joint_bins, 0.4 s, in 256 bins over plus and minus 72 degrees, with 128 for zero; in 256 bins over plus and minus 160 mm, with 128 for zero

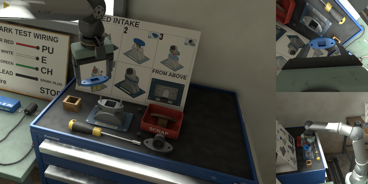R joints 2 11 -30 91 10 74 105, 478 -212 140, 12 1 -99, -66 75 -8, 87. Torso joints 431. Camera -94 -447 522, 81 13 -57, 23 -97 11

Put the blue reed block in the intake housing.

134 129 118 129 140 120 172 178 128
